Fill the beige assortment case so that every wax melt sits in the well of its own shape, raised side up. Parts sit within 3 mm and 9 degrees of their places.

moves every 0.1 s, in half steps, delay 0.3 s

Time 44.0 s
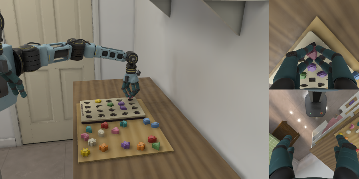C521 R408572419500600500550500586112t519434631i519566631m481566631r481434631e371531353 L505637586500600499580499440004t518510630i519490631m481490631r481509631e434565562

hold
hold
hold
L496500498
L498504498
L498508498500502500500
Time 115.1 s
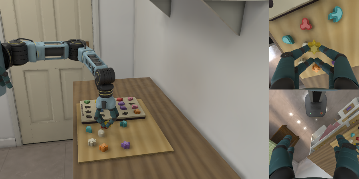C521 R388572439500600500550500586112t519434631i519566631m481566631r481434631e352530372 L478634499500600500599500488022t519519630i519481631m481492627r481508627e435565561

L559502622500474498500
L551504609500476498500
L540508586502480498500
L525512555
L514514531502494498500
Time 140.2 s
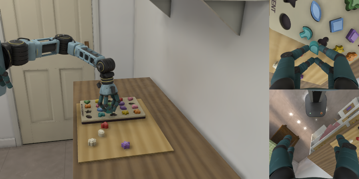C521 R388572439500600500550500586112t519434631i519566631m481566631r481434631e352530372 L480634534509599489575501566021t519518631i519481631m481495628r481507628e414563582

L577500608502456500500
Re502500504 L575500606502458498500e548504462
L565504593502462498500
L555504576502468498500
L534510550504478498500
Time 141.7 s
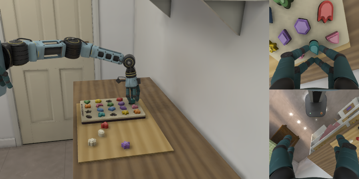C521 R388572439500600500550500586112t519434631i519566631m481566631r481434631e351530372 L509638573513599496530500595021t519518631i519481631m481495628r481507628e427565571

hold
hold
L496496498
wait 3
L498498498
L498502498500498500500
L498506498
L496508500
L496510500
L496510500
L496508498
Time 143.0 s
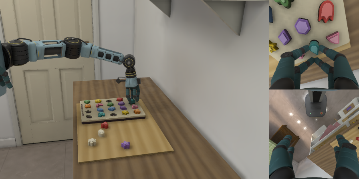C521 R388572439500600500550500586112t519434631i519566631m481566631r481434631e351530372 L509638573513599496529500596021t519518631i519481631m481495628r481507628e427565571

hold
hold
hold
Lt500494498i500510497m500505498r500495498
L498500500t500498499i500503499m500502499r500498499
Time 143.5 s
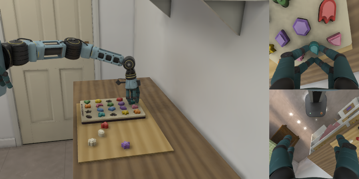C521 R388572439500600500550500586112t519434631i519566631m481566631r481434631e351530372 L509640573513599496529500596021t519518631i519481631m481495628r481507628e428566571

Lt500501500i500499500m500499500r500501500
L496498498t500503500i500497500m500497500r500503500
L496490498t500505500i500495500m500495500r500505500
L496480497t500506500i500494500m500487501r500511501
L497472488t500502500i500497500m500487502r500511502
L495472474500502500500i500501500m500488502r500509502
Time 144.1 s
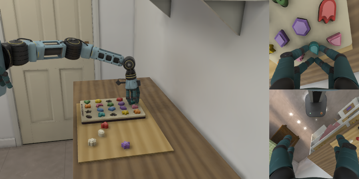C521 R388572439500600500550500586112t519434631i519566631m481566631r481434631e351530372 L509641573513599496529500596024t519520631i519480631m481494629r481509629e428566570

L494480448500506502500t500498500r500506501
L491488421500508504500t499500500i500501500m500497501r500503501
L489496393500512504500t500499500i500501500m500498500
L487498377500514504500i500501500m500499500
L486498369501514506500t500499500
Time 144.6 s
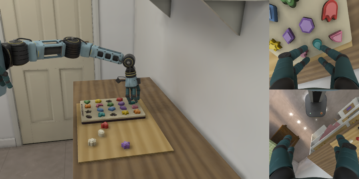C521 R388572439500600500550500586112t519434631i519566631m481566631r481434631e351530372 L509636569513599496530500595031t519523631i519476631m481480631r481520630e427565572

L486498369501514506500
L486498367501514506500
L486498367502516504500
L484498367502516504500
L484498367502514504500e541496437
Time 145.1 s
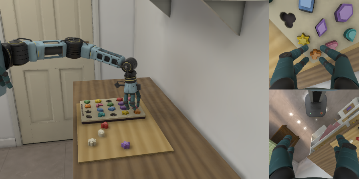C521 R388572439500600500550500586112t519434631i519566631m481566631r481434631e351530372 L507636544509600496539500592029t519522631i519478631m481478631r481522631e430564568

L486500367500514504500
L486498369500514504500
L486498369501514506500
L484498369503514506500
L484502367502514504500
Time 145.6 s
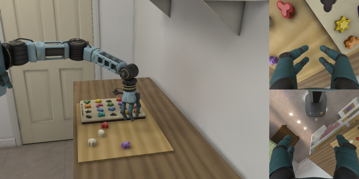C521 R388572439500600500550500586112t519434631i519566631m481566631r481434631e352530373 L505636516505600498549499587028t519522631i519478631m481478631r481522631e438564556

L484506369502514504500
L486510381502514502500
L488510397502512502500
L491510427500508502500
L493508455
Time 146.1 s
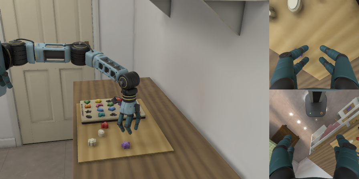C521 R388572439500600500550500586112t519434631i519566631m481566631r481434631e352530373 L502637488501600499558500582028t519522631i519478631m481478631r481522631e444565537

L493504479500502500500
hold
hold
L498498500
hold
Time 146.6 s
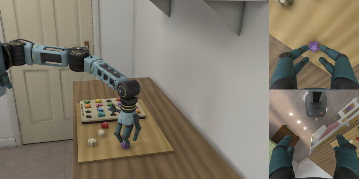C521 R388572438500600500550500586112t519434631i519566631m481566631r481434631e352530373 L501639472499600500562500578028t519522631i519478631m481478631r481522631e445568523

hold
L496512500
L496524500
L496530500
L498526500t500494500i500506500m500505500r500494500
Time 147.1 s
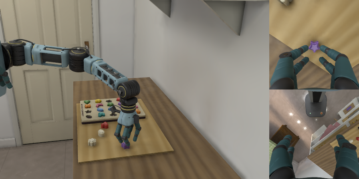C521 R388572438500600500550500586112t519434631i519566631m481566631r481434631e352530373 L501640472500600500562500578028t519522631i519478631m481478631r481522631e445568522

Lt500497500i500502500m500502500r500498500
Lt500496499i500507498m500507498r500493498
Lt500495500i500505500m500504500r500495500
Lt500498500i500501500
Lt500501500i500498501m500502501r500497501
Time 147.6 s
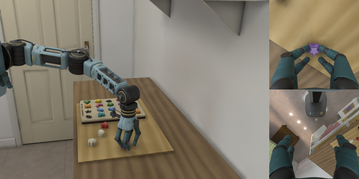C521 R388572438500600500550500586112t519434631i519566631m481566631r481434631e352530373 L501645472500600500562500578022t519519631i519481631m481481631r481519631e445570521

Lm500503501r500496501
Lm500504500
Li500501500m500502500r500499500
Lt500496499i500507498m500504498r500495498
Lt500496500i500505499m500502500r500499499
Lt500498500i500501500
Li500505499m500503500r500496499
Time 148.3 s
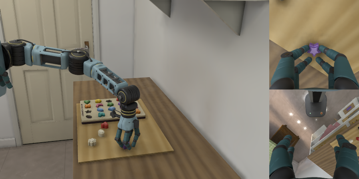C521 R388572438500600500550500586112t519434631i519566631m481566631r481434631e352530373 L501645472500600500562500578023t519519631i519480631m481487631r481512632e445570521

L496498502t500495498i500510497m500508497r500491497
Li500511496
Lt500493498i500511496m500507497r500492497
hold
hold
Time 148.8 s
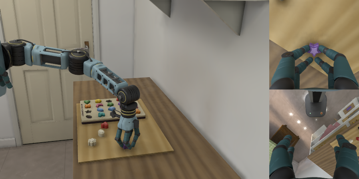C521 R388572438500600500550500586112t519434631i519566631m481566631r481434631e352530373 L501645472500600500562500578020t519518631i519482631m481491630r481508630e445570521

L498484500t500492498i500513496m500508497r500492497
L496468502t500491497i500513495m500508496r500492496
L493450507
L486444516i500514495m500508496r500492496
L472454538
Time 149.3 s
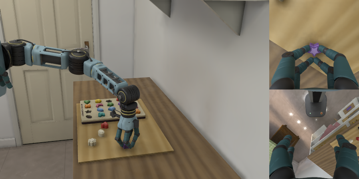C521 R388572438500600500550500586112t519434631i519566631m481566631r481434631e352530373 L501644472500600500562500578018t519517631i519483631m481493629r481505629e445570521

L455468562500502500500
L438484586e483478615
L426492604e471480628
L421498612
L417500615
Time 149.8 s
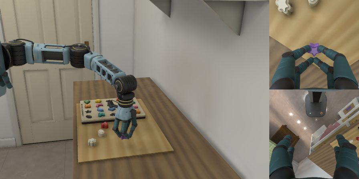C521 R388572438500600500550500586112t519434631i519566631m481566631r481434631e352530373 L497635477500600500563499578018t519517631i519483631m481493629r481505629e445565532

L417500615500502502500
L419500614
L419500614
L419498614
L417498615
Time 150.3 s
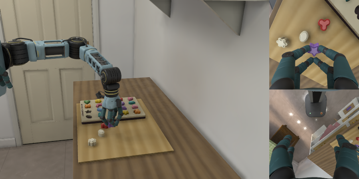C521 R388572439500600500550500586112t519434631i519566631m481566631r481434631e352530372 L482634501501600500563500577018t519517631i519483631m481493629r481505629e435562560

L417500615
L419500614500502502500
L421502612e378508559
L431506599e389508545
L443510579e411510529
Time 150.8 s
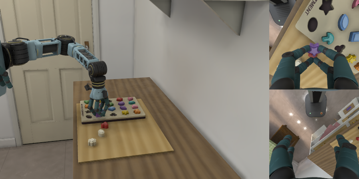C521 R388572439500600500550500586112t519434631i519566631m481566631r481434631e352530372 L465634525501600499564500577018t519517631i519483631m481493629r481505629e415564582

L462514551
L477516527
L489514511
L497510504502500502500
hold
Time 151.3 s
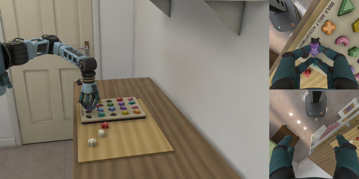C521 R388572439500600500550500586112t519434631i519566631m481566631r481434631e352530372 L452636544501600499564500577018t519517631i519483631m481493629r481505629e392565591

hold
hold
L496500498
L498502498500502500500
L498504498
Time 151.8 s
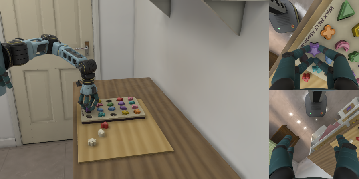C521 R388572439500600500550500586112t519434631i519566631m481566631r481434631e352530372 L451638546500600500564500577018t519517631i519483631m481493629r481505629e392565591

L500506498
L498510500
L498512500
L496512500
hold
hold
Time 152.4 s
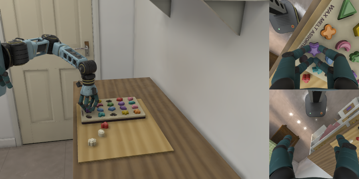C521 R388572439500600500550500586112t519434631i519566631m481566631r481434631e352530372 L451639546499600500565500576018t519517631i519483631m481493629r481505629e393565591

L498500498
hold
hold
hold
hold
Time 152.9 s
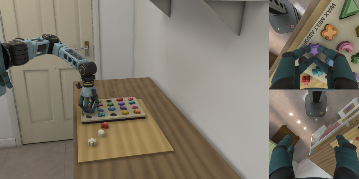C521 R388572439500600500550500586112t519434631i519566631m481566631r481434631e352530372 L451641546499600500565500576018t519517631i519483631m481493629r481505629e393565591

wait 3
L498500498t500496499i500507498m500504498r500496498
Lt500501500i500501500m500499500r500499500
Lt500502500i500498500m500498500r500502500
Lt500504500i500496500m500496500r500504500
L498490500t500504500i500495500m500496500r500505500
L498480498
L501474490500502498500t500499500i500499500m500493501r500510501
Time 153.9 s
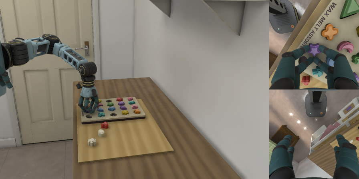C521 R388572439500600500550500586112t519434631i519566631m481566631r481434631e352530372 L451641546499600500565500576021t519519631i519482631m481491630r481506629e393565591

L505474477500506500500t500499500m500493501r500510501
L518480449500512500500m500493501r500510501
L529488424500518500500t500503500i500498500m500492501r500509501
L540496399500524500500
L545498384500528500500
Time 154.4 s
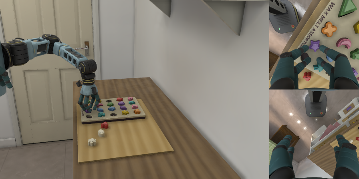C521 R388572439500600500550500586112t519434631i519566631m481566631r481434631e352530372 L452637544500600500566500575027t519521631i519478631m481483630r481516630e394565591

L548498377500530498500r500503500
L548498375500530498500
L546502376498530498500m500499500e605494415
L546504376498530498500e596492406
L543508388498528498500
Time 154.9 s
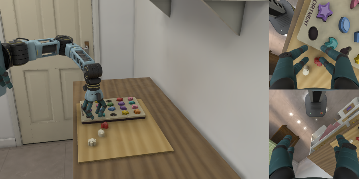C521 R388572438500600500550500586112t519434631i519566631m481566631r481434631e352530372 L461637521499600501579500561032t519524631i519476631m481477631r481523631e414564582

L537510403500524498500
L526510430500518498500
L515508456
L506504479498506498500
hold
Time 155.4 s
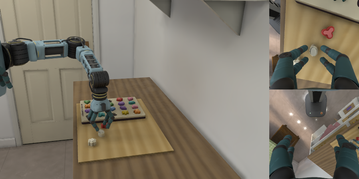C521 R388572438500600500550500586112t519434631i519566631m481566631r481434631e352530373 L471639497499600501590500544032t519524631i519476631m481476631r481524631e434563563

hold
hold
hold
L498512500500498500500
L498524500
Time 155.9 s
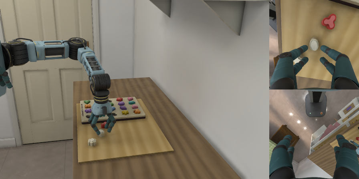C521 R388572439500600500550500586112t519434631i519566631m481566631r481434631e352530373 L472640493500600500592500540032t519524631i519476631m481476631r481524631e437563558

L496530500
L496526500t500494500i500506500m500506500r500495500
Lt500489500m500511500r500489500
Lm500510500
Lt500501500i500501499m500505500r500496500
Lt500498499i500503499
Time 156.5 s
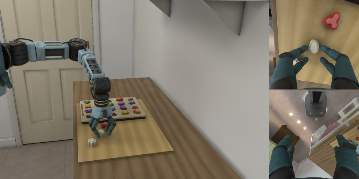C521 R388572439500600500550500586112t519434631i519566631m481566631r481434631e352530373 L472644493500600500591500541030t519523631i519477631m481477631r481524631e437565557

Lt500494498i500509497m500504498r500496498
Lt500490497i500513496m500509496r500491496
L498498500r500491497
Lm500506498r500494498
hold
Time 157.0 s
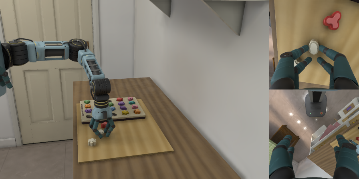C521 R388572439500600500550500586112t519434631i519566631m481566631r481434631e352530373 L472645493500600500591500541023t519518631i519479631m481487630r481515630e437565557

hold
L498484498t500491497i500515495m500503499r500497499
L496468500t500490497i500516495
L493452505
L488444516500498500500
L476452539500494500500
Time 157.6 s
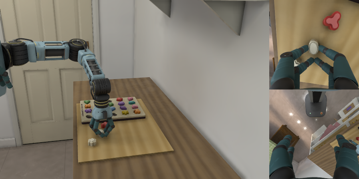C521 R388572439500600500550500586112t519434631i519566631m481566631r481434631e352530373 L473644494500600500591500541022t519518631i519479631m481493628r481508628e437565557

L465468565500490500500
L454484590500486500500
L446494607500482500500
L441498616502480500500
L439502614502480502500
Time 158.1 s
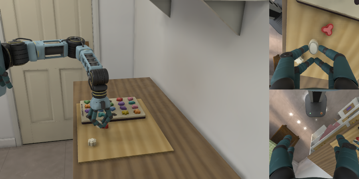C521 R388572438500600500550500586112t519434631i519566631m481566631r481434631e352530373 L470635499500600499590500544022t519517631i519479631m481494628r481507628e432563565

L446506601502484502500
L455510582500488502500
L470514554502492502500
L483516530
L491514511
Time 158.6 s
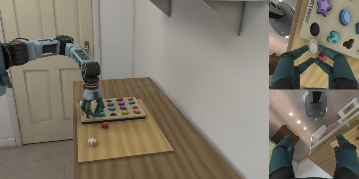C521 R388572439500600500550500586112t519434631i519566631m481566631r481434631e352530372 L458635522501600499583500555022t519517631i519479631m481494628r481507628e413564583

L496510502
L496506500
hold
hold
hold
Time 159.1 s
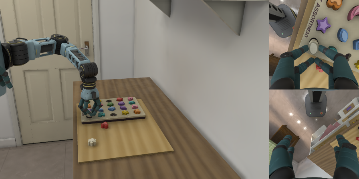C521 R388572438500600500550500586112t519434631i519566631m481566631r481434631e352530372 L455638530500600500581500558022t519517631i519479631m481494628r481507628e407564586

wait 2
L498500498
L498504500
L498508500
L498510500
L498510500
L498510500
